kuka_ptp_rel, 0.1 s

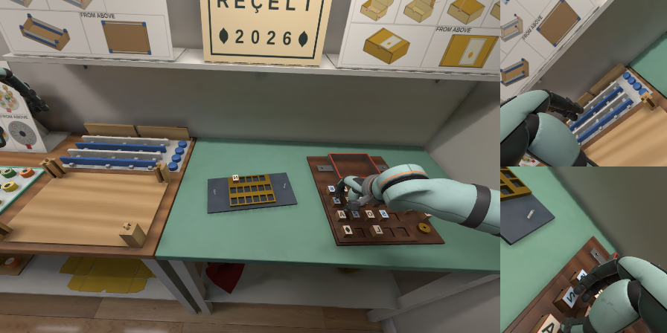R joints 40 87 -39 125 67 -71 85, 501 -325 54, 0 0 -100, 100 -7 0, 30, tips 13 18 105, 20 60 105, 5 60 105. L joints 104 94 -62 112 119 -96 75, 523 303 329, 0 0 -100, -100 0 0, 81, tips 13 10 103, 18 -89 104, 3 -90 105. Torso joints 187. Base. Camera 207 -12 509, 70 -11 -70, -13 -99 3

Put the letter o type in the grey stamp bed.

R: PTP_REL {A1 -3.39, A2 4.16, A3 0.86, A4 0.04, A5 -0.97, A6 5.39, A7 -1.03}
